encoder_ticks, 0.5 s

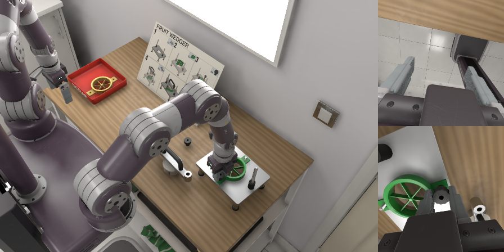R joints 4 56 24 81 0 18 99, 472 -219 1014, 0 0 -100, -98 22 0, 30. L joints 50 5 48 110 0 16 -49, 238 399 1155, 0 1 -100, 0 -100 -1, 94. Torso joints 980. Base. Camera -87 -612 2129, 44 44 -78, 71 -70 0
2096,2686,2327,2972,2043,2255,3174,30,2612,2108,2592,3305,2044,2228,1488,94,980,0,0,2048

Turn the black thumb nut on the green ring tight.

2098,2683,2333,2963,2047,2260,3862,0,2611,2108,2592,3305,2043,2228,1489,94,980,0,0,2048
